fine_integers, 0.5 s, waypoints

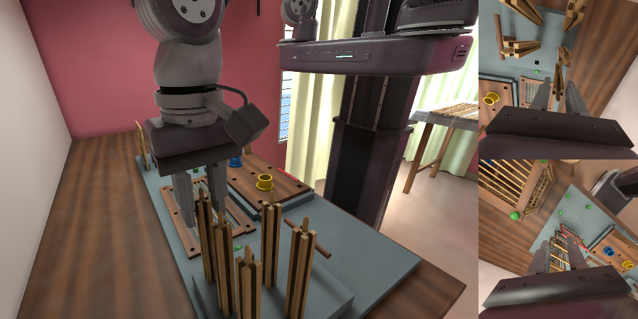R 370 -411 1046, 0 0 -100, -71 70 0, 34. L 578 206 956, 0 0 -100, 100 0 0, 32. Base. Camera 650 434 1137, -45 -79 -43, -86 51 -3
37047,-41099,104648,-12115,28959,13,3421,57769,20636,95648,22209,22194,13,3159,0,0,0

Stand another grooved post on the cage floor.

37054,-41085,104651,-12115,28959,18,3421,57784,20574,96017,22207,22193,21,0,-4,10,1
